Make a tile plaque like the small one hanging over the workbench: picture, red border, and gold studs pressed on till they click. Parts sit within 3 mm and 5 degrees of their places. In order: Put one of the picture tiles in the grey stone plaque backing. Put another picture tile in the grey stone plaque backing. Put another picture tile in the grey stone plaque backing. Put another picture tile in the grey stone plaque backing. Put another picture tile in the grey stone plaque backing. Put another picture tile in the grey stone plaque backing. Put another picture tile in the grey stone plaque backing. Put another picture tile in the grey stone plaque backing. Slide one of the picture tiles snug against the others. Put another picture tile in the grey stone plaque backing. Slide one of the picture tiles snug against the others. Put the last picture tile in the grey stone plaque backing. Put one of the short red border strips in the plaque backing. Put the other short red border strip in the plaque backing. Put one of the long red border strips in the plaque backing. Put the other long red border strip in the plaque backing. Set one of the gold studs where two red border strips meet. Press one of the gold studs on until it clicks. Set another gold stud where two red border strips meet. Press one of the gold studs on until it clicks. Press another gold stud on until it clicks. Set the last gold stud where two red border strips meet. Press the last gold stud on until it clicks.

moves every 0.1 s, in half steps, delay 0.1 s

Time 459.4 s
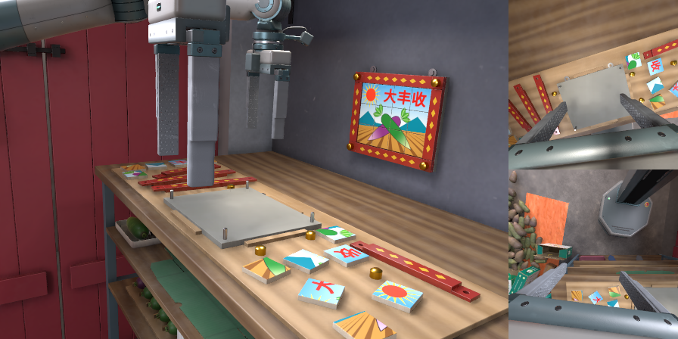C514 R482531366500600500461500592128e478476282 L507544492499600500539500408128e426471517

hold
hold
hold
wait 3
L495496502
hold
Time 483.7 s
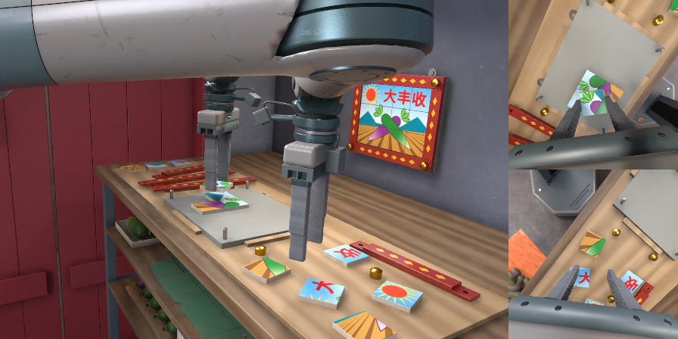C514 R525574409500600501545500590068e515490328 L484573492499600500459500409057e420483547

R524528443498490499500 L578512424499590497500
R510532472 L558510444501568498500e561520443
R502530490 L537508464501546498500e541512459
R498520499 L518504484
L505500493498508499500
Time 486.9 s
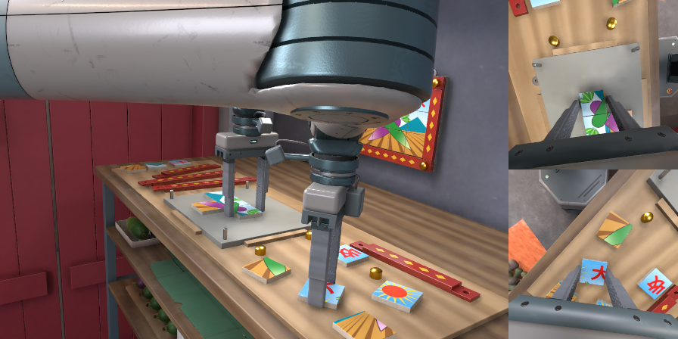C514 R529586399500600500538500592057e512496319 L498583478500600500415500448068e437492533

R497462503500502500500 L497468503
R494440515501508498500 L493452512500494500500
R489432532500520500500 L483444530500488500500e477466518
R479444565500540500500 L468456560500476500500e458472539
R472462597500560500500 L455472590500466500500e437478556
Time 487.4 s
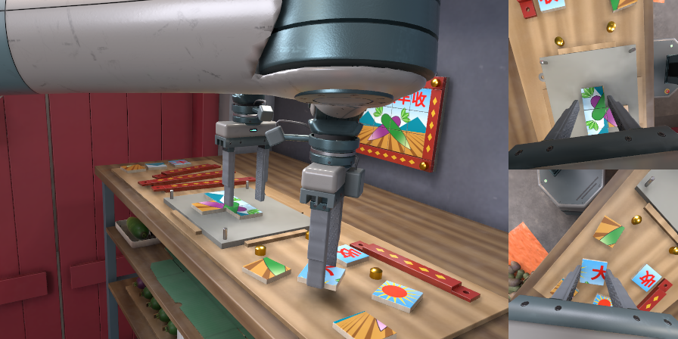C514 R529576403500600500546500589057e513491322 L497575481500600500417500444068e433486536

R465484629500578500500 L441488618500456500500e418492572
R460492646500590500500 L434494635500448500500e405496575
R456496655500598500500 L428496643500444500500e397500574
R455496657501600498500 L428498645500444500500e393502568
R454498659501600498500 L428498645500444500500e392504561
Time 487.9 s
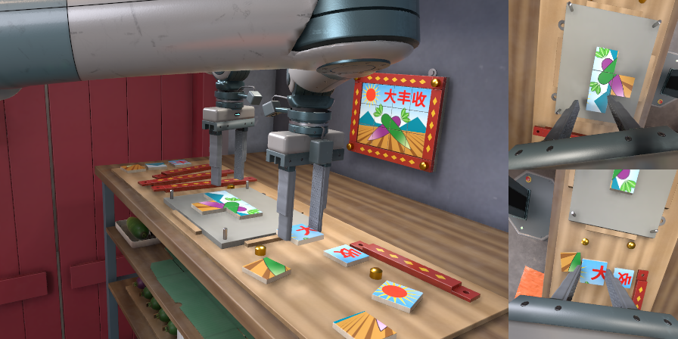C514 R521573432499600499590501544057e518488353 L484572509500600500443500418068e410485553

R455498657503600499500e488496658 L428498645500444500500
R455498657503602499500e477498657 L428498643499442502500
R458498656503602499500e466500657 L430498644500442500500
R458500656503602499500 L430498644502444501500
R459504654501600498500 L430498644502444501500
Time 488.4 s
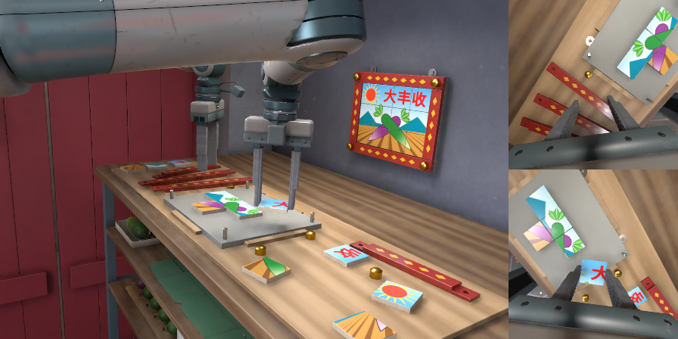C514 R512573468499600499594500467057e513488389 L469573542500600499484499401068e386486564

R461508642501592498500 L429496642502444501500
R465510624503580499500 L429498642502444501500e433514515
R475510589503560499500 L429500642502444501500e443510511
R484508558503540499500 L432504641502444501500e451512508
R495504528503522499500 L436510629502448501500e461516505
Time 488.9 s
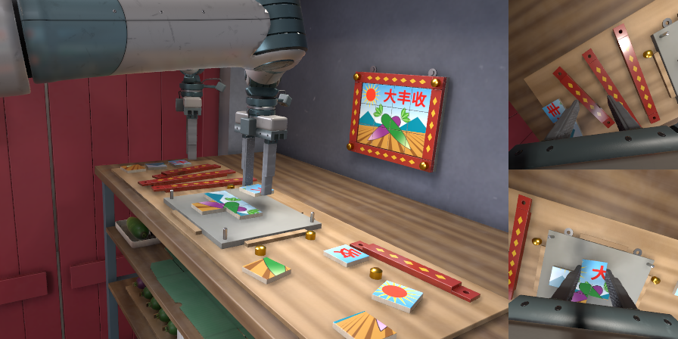C514 R504575496499600499560500420057e503491412 L455573572500600499524499403068e371489568

L443516613502454501500e479518504
L458522584502466501500
L472526556502478501500
L485530526
L493530510
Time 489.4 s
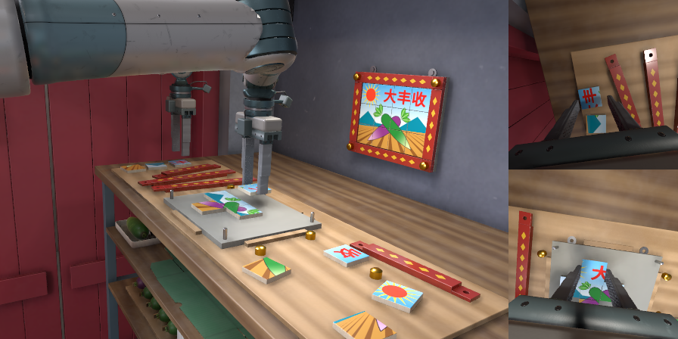C514 R504576499500600500552500415057e501492415 L444578596500600499554499416068e365493569

L498520499
hold
hold
hold
hold
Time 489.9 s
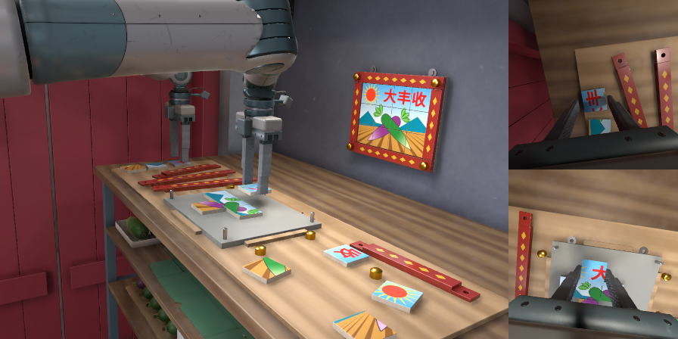C514 R504576499500600500552500415057e501492415 L443582597500600500555500416068e365494569

hold
R500498496 L500496496
R500498494 L500496494
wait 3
R497512497 L502506496500498500500
R497526497 L500514496
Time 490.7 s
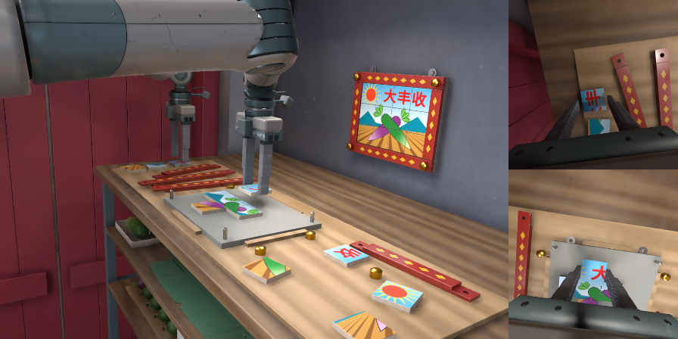C514 R504576499500600500552500415057e501492415 L444582597500600500555500416068e365494569

R497534497 L500520496
R497528497 L499516497
R496518494 L499510497
R494510493 L499502497501500498482
hold
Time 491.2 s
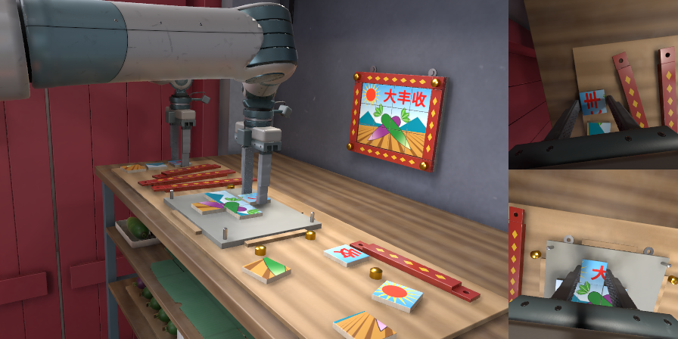C514 R504582499500600500552500415057e501495415 L444586596500600500555500417068e366496569

hold
hold
R499498497500500500511
L499496497500500500490
hold
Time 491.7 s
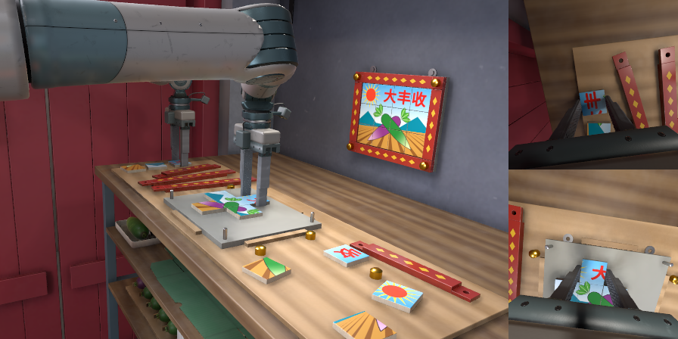C514 R503583498500600500552500415068e501495415 L444586596500600500555500417057e365496569

hold
L499494497
L499480497
R499496497 L500460496
R499484497 L506440485502504501500e505474498
R500468496 L517432470502512501500
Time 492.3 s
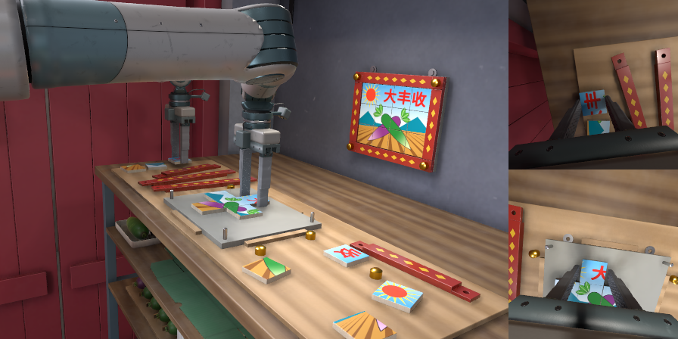C514 R503583498500600500552500415068e501495415 L444582596500600500555500417057e365495569

R506452485500498500500 L537442444500524500500
R515446469500496500500 L555462417499534502500
R531454442500494500500 L570482391499544502500e562488492
R547470414500492500500 L582492374500552500500e576490489
R561486387500490500500 L587496365500556500500e585488484
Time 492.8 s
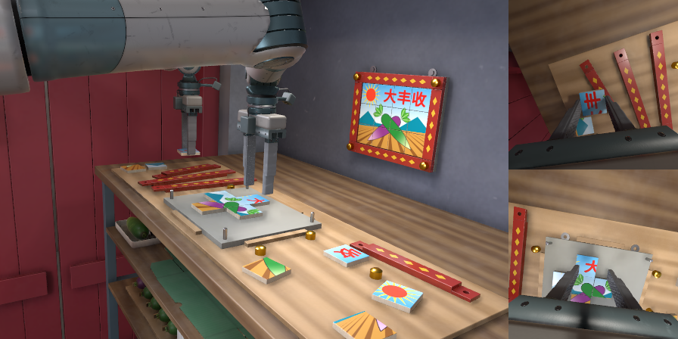C514 R508573490500600500555500417068e506489405 L456573577500600500530501405057e373489567

R570494371500488500500 L588496364500556500500e591490480
R574496362500486500500 L588498364498556499500e600494475
R576498361499486502500 L588498364498558499500e602496469
R575498360497486501500 L588498364498558499500e607496463
R576500361497486501500 L588498364500556500500
